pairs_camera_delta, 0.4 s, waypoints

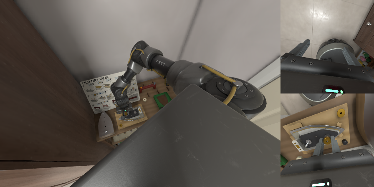R -113 161 783, 0 58 82, -96 23 -16, 24. L -277 960 596, 0 57 82, -32 -78 54, 110. Base. Head -40 55. Camera 1609, 0 -57 -82

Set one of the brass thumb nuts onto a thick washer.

R: position x=+1 y=+3 z=+4 grip=-6 | L: position x=+0 y=+0 z=+0 | base forward=+0 left=+0 turn_left=+0.0
